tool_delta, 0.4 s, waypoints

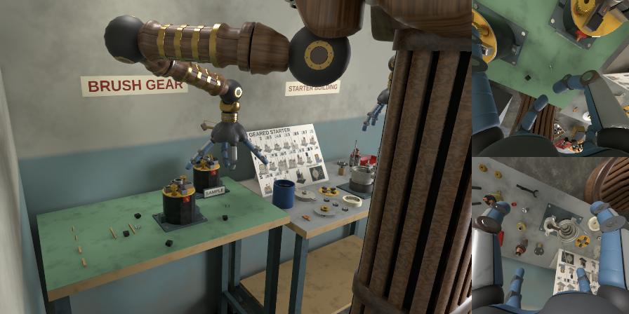R 702 313 1468, 0 100 0, -99 0 -16, 195, tips 0 -110 179, 109 0 179, 0 109 179, -109 0 179. L -16 414 1139, 0 100 0, -28 0 96, 20, tips 0 20 163, 146 0 157, 0 -20 162, -146 0 157. Base. Camera 1373, 1 31 95, 100 -3 0

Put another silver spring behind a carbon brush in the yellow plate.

R500500500t500500500i500500500m500500500r500500500 L500500569500500542501t500500500i499500500m500500500r500500500 B500500500
